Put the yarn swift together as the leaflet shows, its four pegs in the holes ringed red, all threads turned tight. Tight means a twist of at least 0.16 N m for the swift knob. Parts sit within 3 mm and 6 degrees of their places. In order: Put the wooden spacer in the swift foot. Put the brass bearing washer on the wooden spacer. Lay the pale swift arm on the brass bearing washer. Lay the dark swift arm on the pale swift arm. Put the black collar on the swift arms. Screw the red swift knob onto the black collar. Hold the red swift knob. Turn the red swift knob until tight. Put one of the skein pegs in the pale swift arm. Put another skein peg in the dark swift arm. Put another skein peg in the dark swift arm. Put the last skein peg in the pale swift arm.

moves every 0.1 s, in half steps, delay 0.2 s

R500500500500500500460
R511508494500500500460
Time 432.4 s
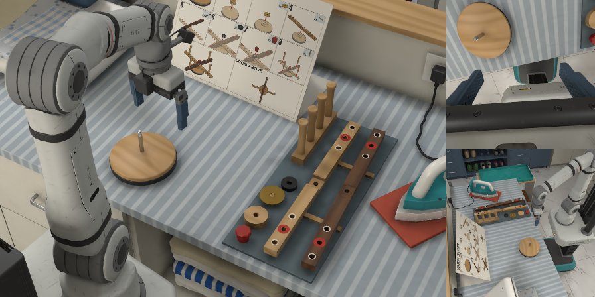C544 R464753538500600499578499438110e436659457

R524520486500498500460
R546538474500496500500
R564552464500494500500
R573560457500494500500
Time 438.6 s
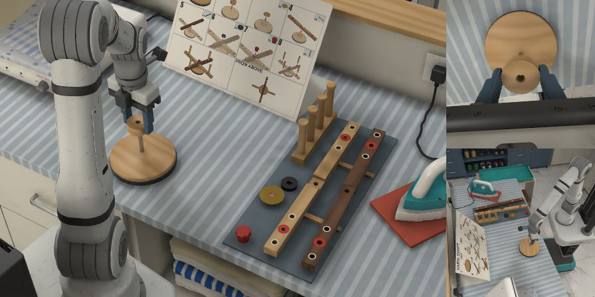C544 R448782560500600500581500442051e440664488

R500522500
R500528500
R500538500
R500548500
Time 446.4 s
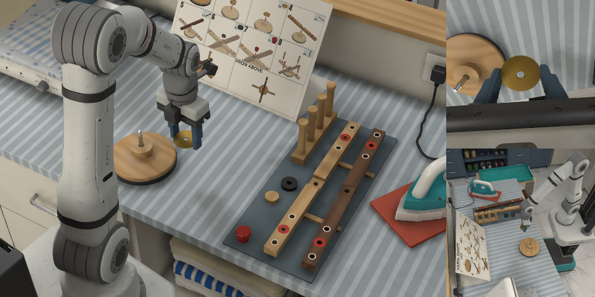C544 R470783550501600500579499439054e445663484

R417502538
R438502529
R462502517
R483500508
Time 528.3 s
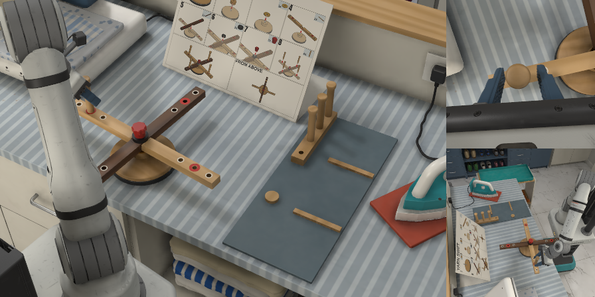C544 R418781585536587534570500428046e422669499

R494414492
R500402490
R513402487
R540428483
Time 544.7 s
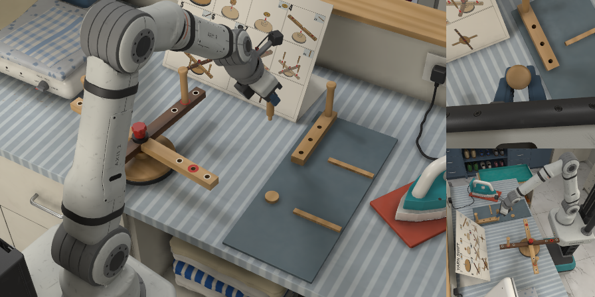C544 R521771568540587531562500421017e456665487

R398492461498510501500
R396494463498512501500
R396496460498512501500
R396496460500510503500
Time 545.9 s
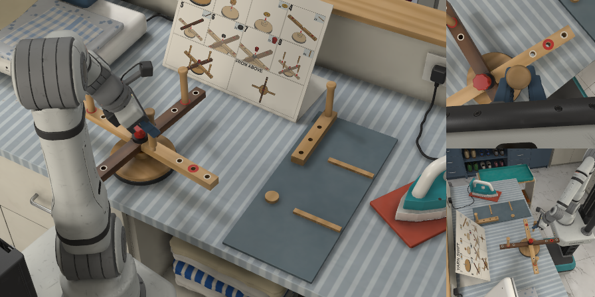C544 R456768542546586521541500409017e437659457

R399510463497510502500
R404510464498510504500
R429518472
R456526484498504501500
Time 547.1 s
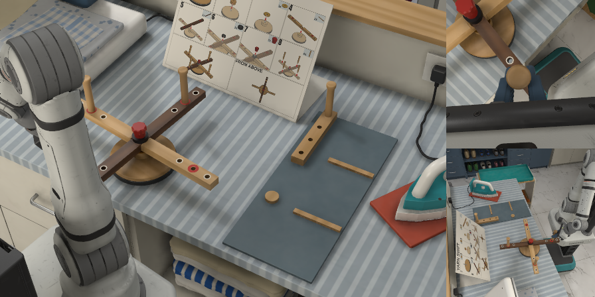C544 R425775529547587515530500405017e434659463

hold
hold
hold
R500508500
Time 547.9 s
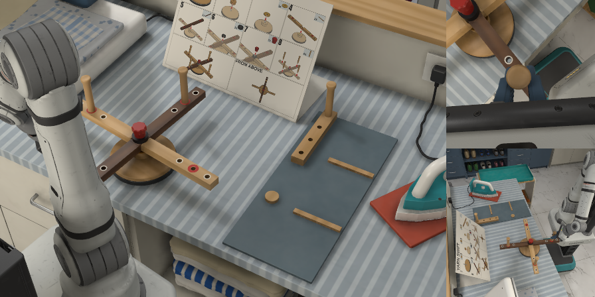C544 R425779529547587515531500405017e431660467

R500500500
hold
R500498500
hold
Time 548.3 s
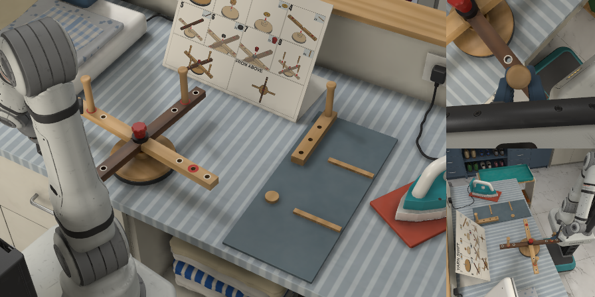C544 R425780529547587515531500405017e431660468

hold
R500500500500500500529
hold
hold
hold
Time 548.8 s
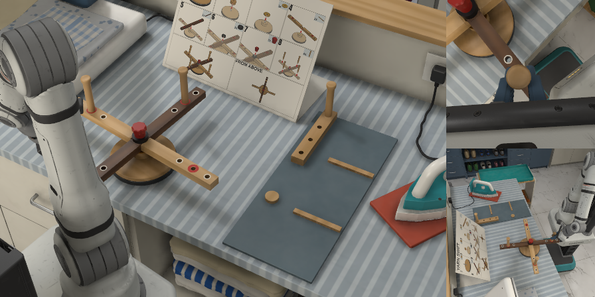C544 R425780529547587515531500405021e431660468

hold
hold
R499488498
R496466498
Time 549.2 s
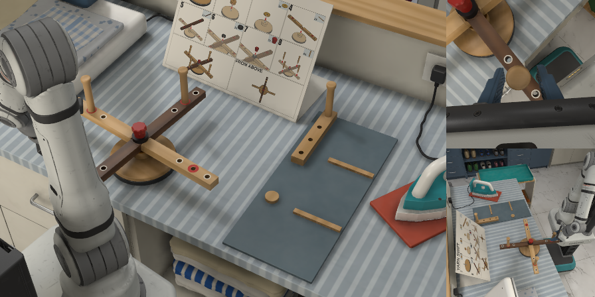C544 R425780529547587515531500405046e431660468

R493440498
R490416497
R501406502500498500500
R523414510500496500500
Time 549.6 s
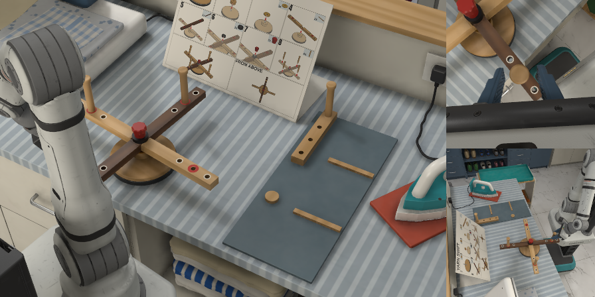C544 R424771529547587515531500405046e434659463

R552442520500494500500
R580482533500492500500
R598508540499490498500
R605516542500488497500
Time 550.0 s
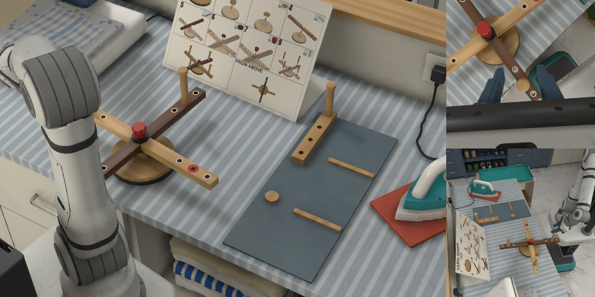C544 R431756532546587517534500406046e442660451

R605516542502488499500
R604516540502488499500
R604516540500488497500
R604518540500488497500
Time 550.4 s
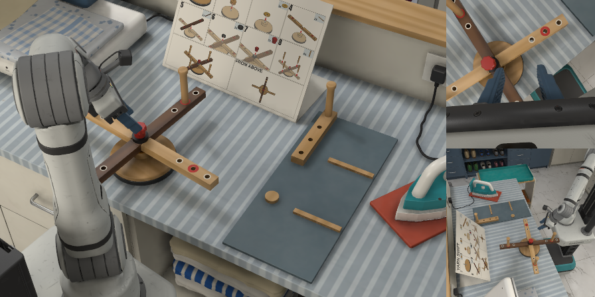C544 R452759540544587520541500409046e439660450

R605518542502488499500
R605516542502488499500
R605516542502488499500
R604516540500488497500
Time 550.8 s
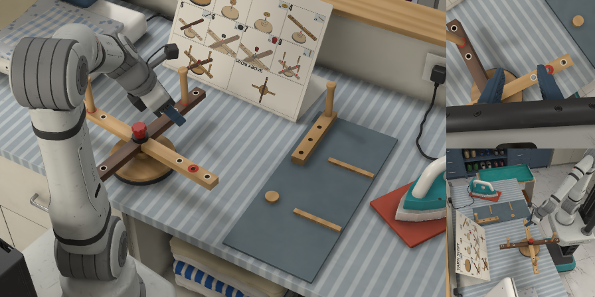C544 R474763549542587524549500413046e437659458

R604516540500488497500
R604518540502488499500
R604518540502488499500
R604518540502488499500
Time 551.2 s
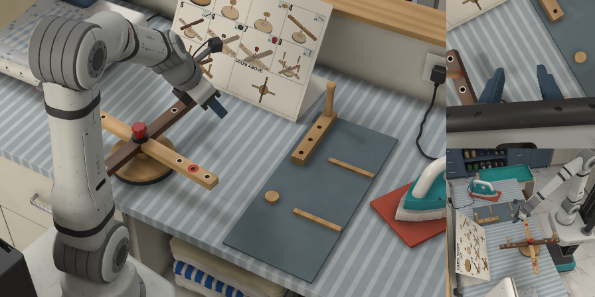C544 R498767559540587528558500418046e444661474

R604516540499488498500
R604516540499488498500
R605518542502488499500
R605518542502488499500
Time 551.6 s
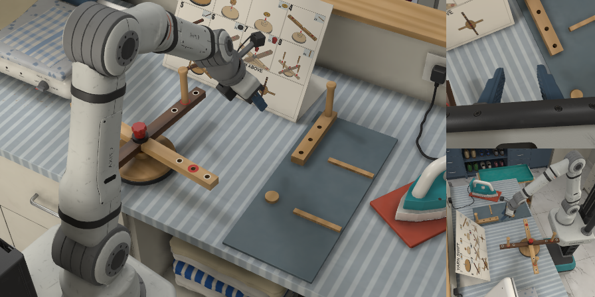C544 R516770567538587531564500423046e452664483

R602518539502488499500
R598516537502488499500
R585514532500490500500
R564512526500494500500
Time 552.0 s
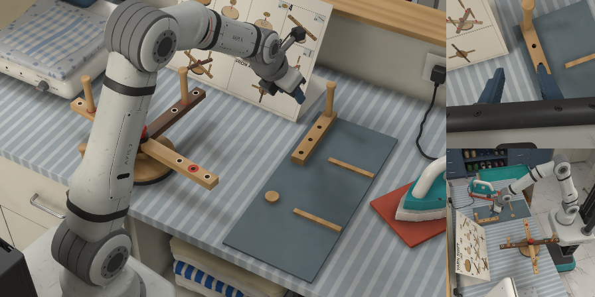C544 R538773576535587535570500429046e466670494

R538508516502496499500
R515502506
hold
R500498500
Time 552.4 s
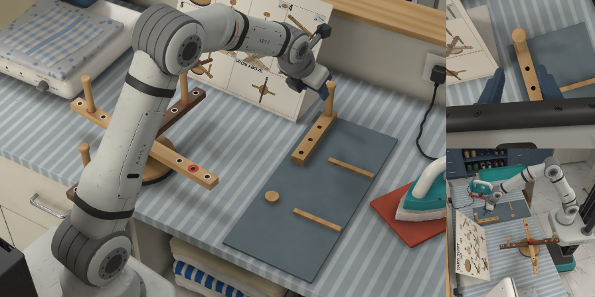C544 R550775581533587537574501432046e476677500

hold
R507508505
R514520514
R527536527
R538550538499500498500
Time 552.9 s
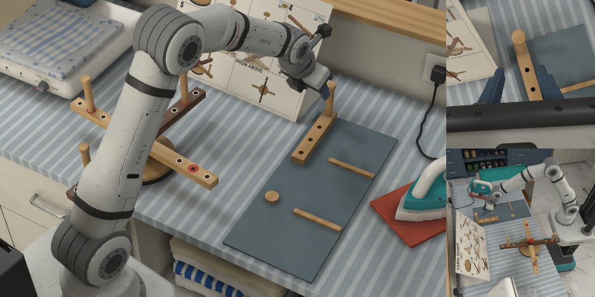C544 R550776581533587537574500432046e476677500

R538556538
R531552532
R522542524
R517534518
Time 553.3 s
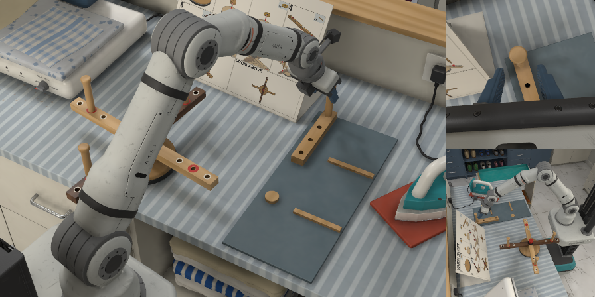C544 R557785588534587536574500432046e483686508

R510524513
R504512505
hold
hold
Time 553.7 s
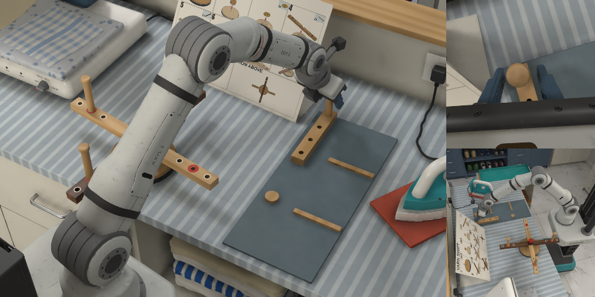C544 R561793592534587536574500432046e488692513

hold
R500500500500500500460
R499500498500500500460
R499500498500500500460
R500498500500500500461
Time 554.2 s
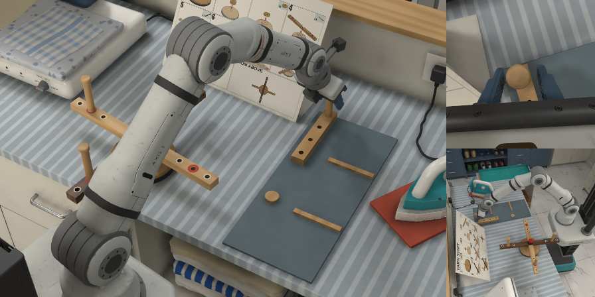C544 R561793592534587536574500432046e488692513

hold
hold
hold
hold
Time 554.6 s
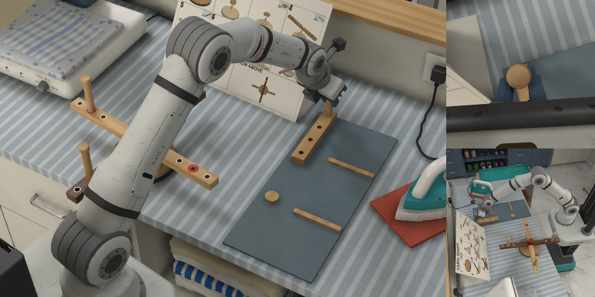C544 R561793592534587536574500432018e488692513

R500498500
R500482500
R499460498
R495438497500502500500
R487428490500506500500
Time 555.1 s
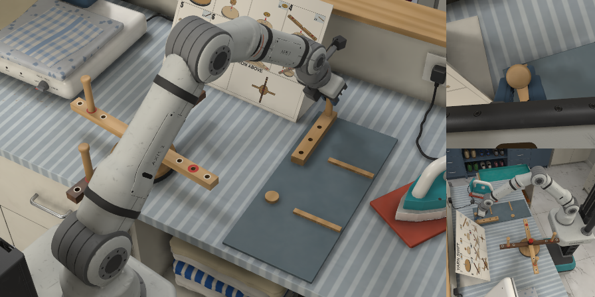C544 R561791592534587536574500432017e487692513

R464428475500512500500
R441434458500516500500
R421452446498518501500
R413472439498520501500
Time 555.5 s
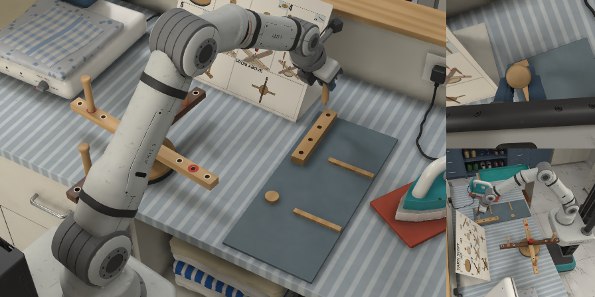C544 R556777589536587535569500428017e481684508

R409484437498520501500
R405484435500520500500
R405486435498520501500
R405490435498518501500
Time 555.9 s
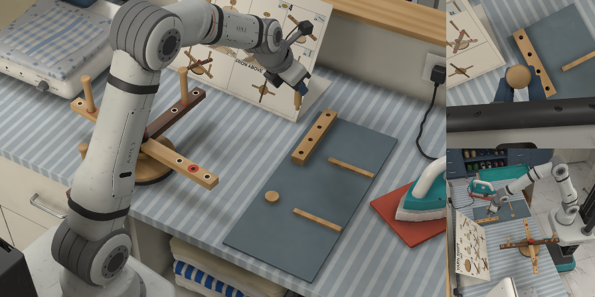C544 R535770574542586528557500418017e464669494

R408494436500518503500
R405498435500520503500
R405502435498520501500
R405506435498520501500
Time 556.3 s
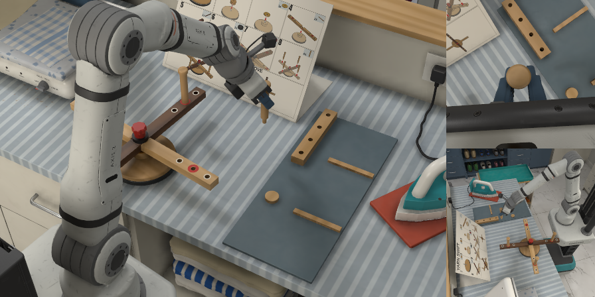C544 R518768562544587524547500412017e454664485

R405508435498520501500
R405510435500520500500
R407512438500518500500
R414516441500518503500
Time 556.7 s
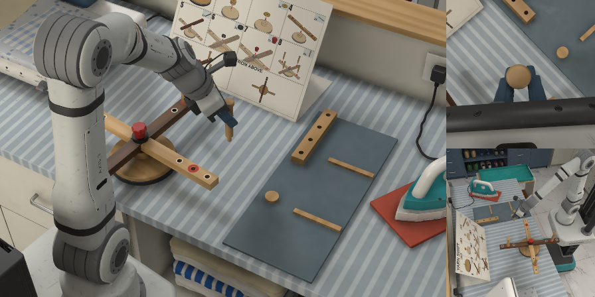C544 R496769546548586516532500405017e441660469

R437522456500512503500
R462528474498508501500
R483522488
hold
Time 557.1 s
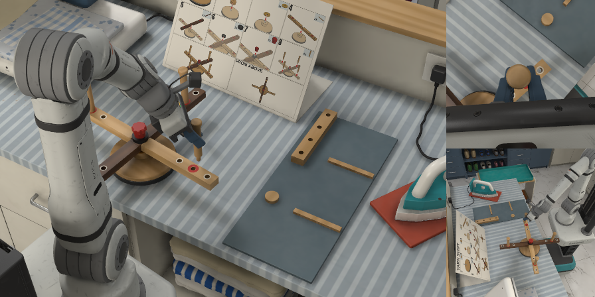C544 R482773536549586512523500403017e438659463

R499500498
hold
hold
R496502498
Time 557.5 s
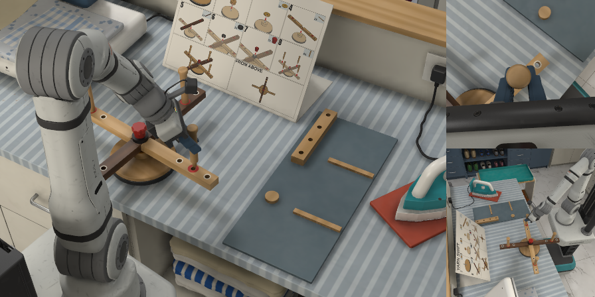C544 R481774536549587511522500403017e438659464

R495504497
R496510495
R499514498
R500510500
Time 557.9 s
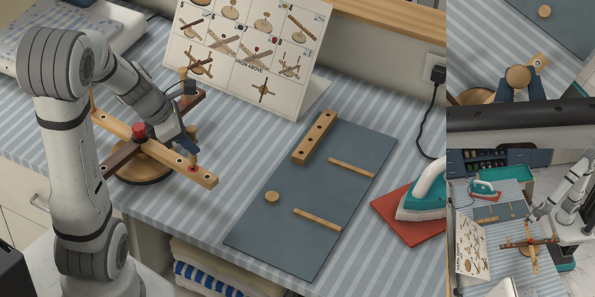C544 R481775535549587511522500403017e438659464

R500504500
hold
hold
R500508500
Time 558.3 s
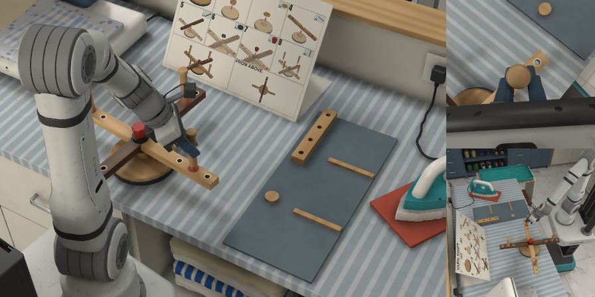C544 R481777535549587511522500403017e438660465

R500516500
R500520500
R500516500
hold
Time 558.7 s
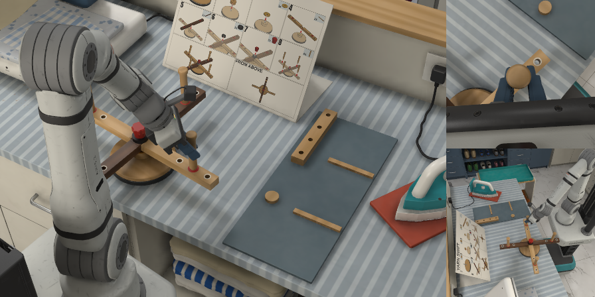C544 R481779535549587511522500403017e439660467

R498498501
hold
hold
hold
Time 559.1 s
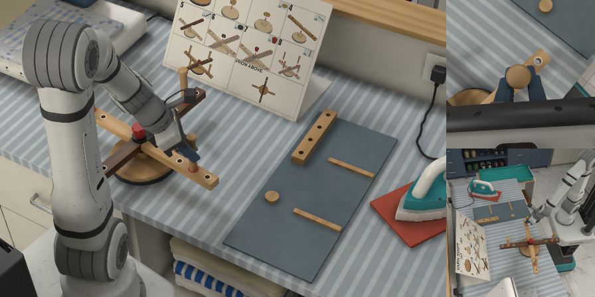C544 R480780535549587511522500403017e439660469

R500500500500500500533
hold
hold
hold
hold
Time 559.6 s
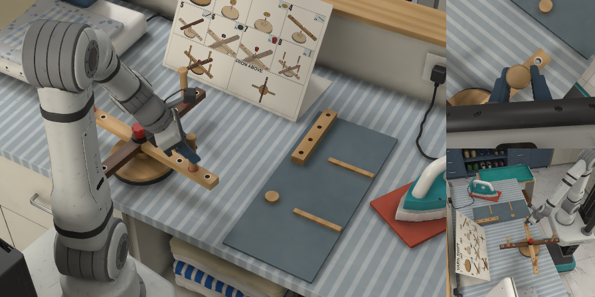C544 R480780535549587511522499403036e439660468

hold
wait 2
R497490500
R490474497
R481452495
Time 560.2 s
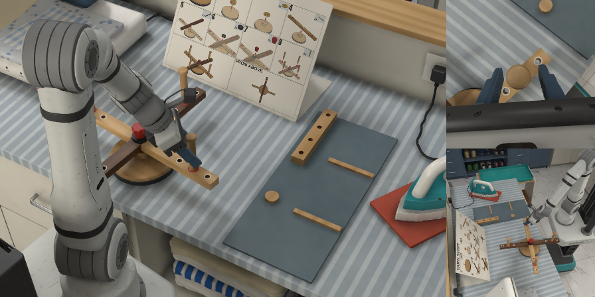C544 R480780535549587511522499403050e439660468

R471432492
R463420492
R454416491
R450418489
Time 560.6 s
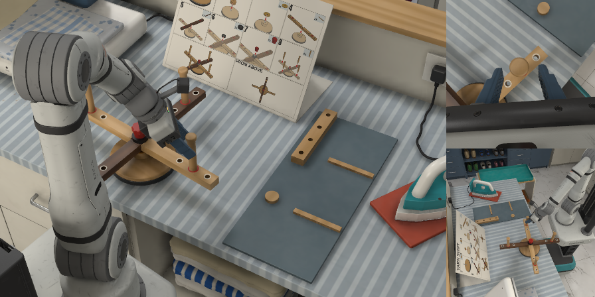C544 R476769534549587511522500403050e436659454

R447424488
R451438490500500503500
R463456492
R478474495
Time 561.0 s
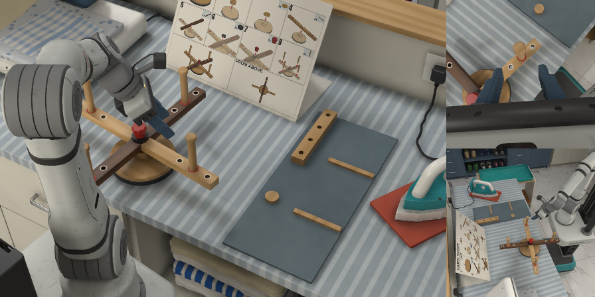C544 R467754532549586511522500403050e437661443

R490488497
hold
hold
hold
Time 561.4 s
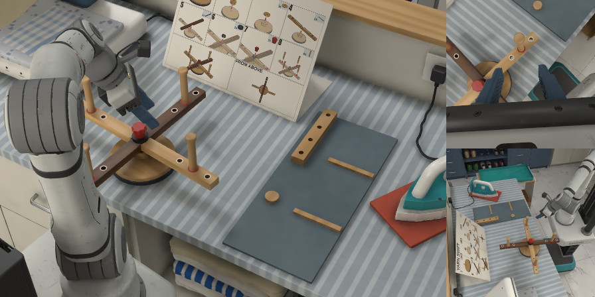C544 R461747531548587511523500403050e438661438

hold
hold
hold
hold
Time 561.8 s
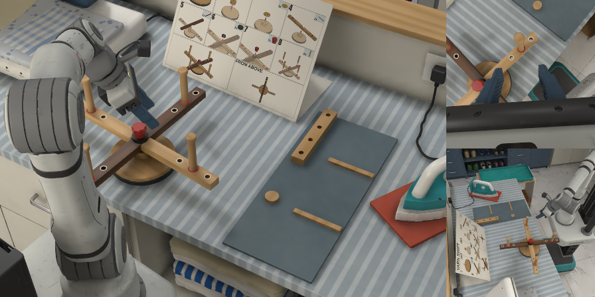C544 R461747531548587511522500403050e438661438

hold
hold
hold
hold
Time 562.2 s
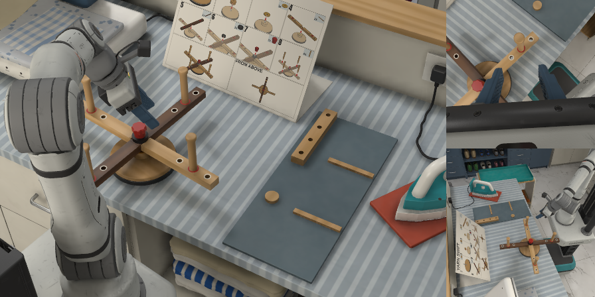C544 R461747531548587511522500403050e438661438

done
